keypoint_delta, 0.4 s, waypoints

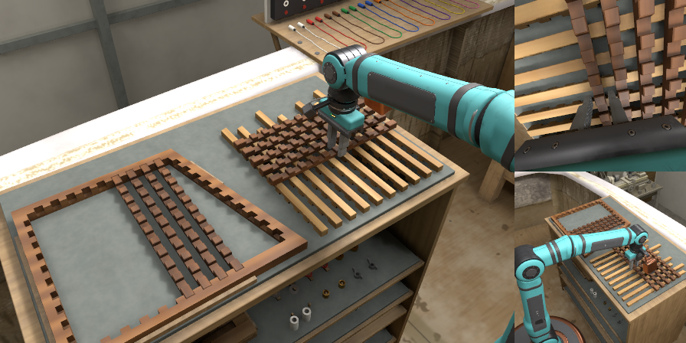R 182 738 894, 0 100 0, -54 0 84, 28. Camera 788, -1 67 74, 100 2 0

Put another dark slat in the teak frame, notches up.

R500504500
